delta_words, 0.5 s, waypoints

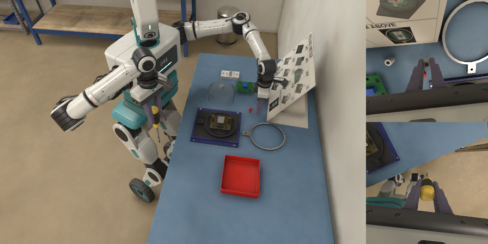R -140 768 713, 1 100 0, -67 1 -74, 29. L 322 1014 968, 0 100 0, -20 0 -98, 17. Base. Camera 1057, -4 75 67, 100 5 0

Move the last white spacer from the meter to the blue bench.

R right 0 close 29 L right 8 down 22 away 4 tipaway 0 close 16 B500500500
